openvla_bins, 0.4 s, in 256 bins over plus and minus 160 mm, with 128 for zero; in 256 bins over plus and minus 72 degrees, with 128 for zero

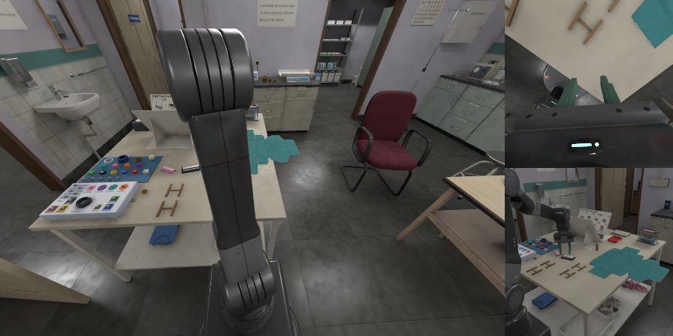R -121 -8 723, 0 76 65, 66 -49 57, 40. Base. Head -4 40. Camera 674, 0 -76 -64

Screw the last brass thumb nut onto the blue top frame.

55 137 144 128 118 120 94 128 128 128 128 128
